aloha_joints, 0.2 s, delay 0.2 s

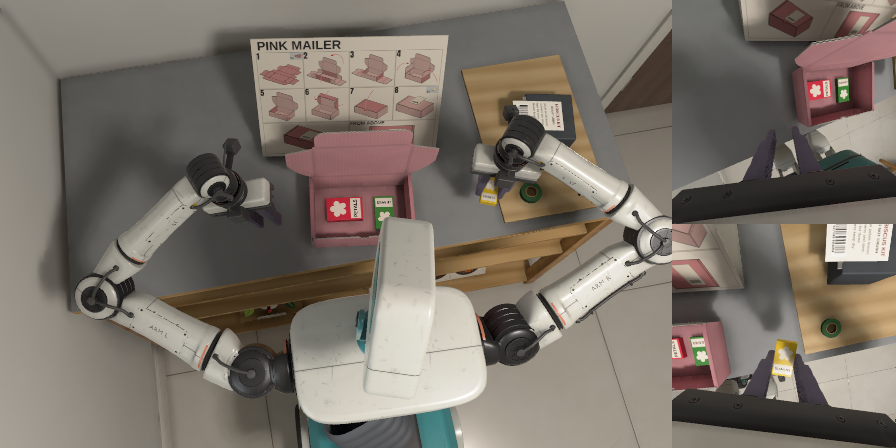R joints 134 62 -108 113 -64 102 -111, 370 -294 125, 0 -1 -100, -32 -95 1, 34. L joints 103 58 -70 114 -60 100 -121, 362 190 142, -3 -30 -95, -9 -95 31, 30. Torso joints 204. Base. Camera -81 110 1373, 32 -5 -95, -14 -99 0
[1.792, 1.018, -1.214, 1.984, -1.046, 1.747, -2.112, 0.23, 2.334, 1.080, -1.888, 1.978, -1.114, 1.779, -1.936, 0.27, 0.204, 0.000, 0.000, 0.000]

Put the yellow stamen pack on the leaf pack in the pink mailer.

[1.793, 1.018, -1.213, 1.983, -1.045, 1.748, -2.112, 0.23, 2.270, 0.758, -1.825, 1.946, -1.012, 1.622, -1.808, 0.19, 0.203, 0.000, 0.000, 0.000]
